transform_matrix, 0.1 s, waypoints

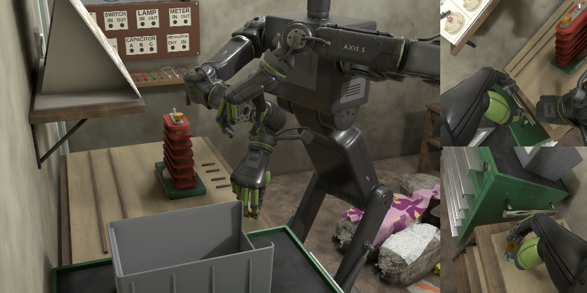R 437 219 45, 0 -1 -100, 90 43 0, 17, tips 15 30 124, 24 62 125, 5 64 125, -10 41 57, -22 41 51. L 476 218 254, 0 0 -100, -82 58 0, 35, tips 15 -22 125, 24 -72 125, 6 -72 125, -10 -40 66, -21 -39 60. Base. Camera 1092 956 630, -55 -73 -40, -80 61 -1
right matrix: -0.428 0.904 0.005 0.437 0.904 0.428 -0.008 0.219 -0.009 0.001 -1.000 0.045; gripper: 0.017; thumb: 0.015 0.030 0.124; index: 0.024 0.062 0.125; middle: 0.005 0.064 0.125; ring: -0.010 0.041 0.057; little: -0.022 0.041 0.051
left matrix: -0.575 -0.818 -0.003 0.476 -0.818 0.575 0.000 0.218 0.002 0.003 -1.000 0.254; gripper: 0.035; thumb: 0.015 -0.022 0.125; index: 0.024 -0.072 0.125; middle: 0.006 -0.072 0.125; ring: -0.010 -0.040 0.066; little: -0.021 -0.039 0.060
base: 0.000 0.000 0.000

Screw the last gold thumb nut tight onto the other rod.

right matrix: -0.520 0.854 0.004 0.435 0.854 0.520 -0.009 0.185 -0.010 -0.002 -1.000 0.096; gripper: 0.004; thumb: 0.017 0.050 0.118; index: 0.022 0.052 0.122; middle: 0.005 0.053 0.121; ring: -0.011 0.042 0.056; little: -0.021 0.041 0.052
left matrix: -0.578 -0.816 -0.003 0.475 -0.816 0.578 -0.004 0.218 0.005 0.000 -1.000 0.253; index: 0.024 -0.071 0.125; ring: -0.010 -0.041 0.065; little: -0.022 -0.040 0.059
base: 0.000 0.000 0.001
